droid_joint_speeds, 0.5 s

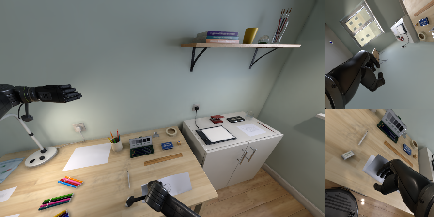R joints 11 11 -46 107 -7 -88 50, 358 -40 63, -14 0 -99, 99 -5 -14, 25, tips 15 27 125, 21 67 125, 4 67 125, -13 68 121, -28 69 109. L joints 98 29 -91 16 -9 87 11, 688 263 560, 81 -57 -13, 58 82 5, 6, tips 17 -32 106, 18 -62 108, 7 -43 74, -10 -40 66, -21 -39 60. Torso joints 381. Camera 81 -21 760, 85 -22 -48, -25 -97 0

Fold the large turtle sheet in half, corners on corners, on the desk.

[-0.02, -0.05, -0.08, -0.28, -0.06, 0.26, 0.09, 0.73, 0.000, 0.000, 0.000, 0.000, 0.000, 0.000, 0.000, 0.000, 0.000, 0.000, 0.000, 0.000, 0.000, 0.000, 0.000, 0.00, 0.00, 0.00, 0.00, 0.00, 0.00, 0.00, 0.94, 0.000, 0.000, 0.000, 0.000, 0.000, 0.000, 0.000, 0.000, 0.000, 0.000, 0.000, 0.000, 0.000, 0.000, 0.000, -0.001]
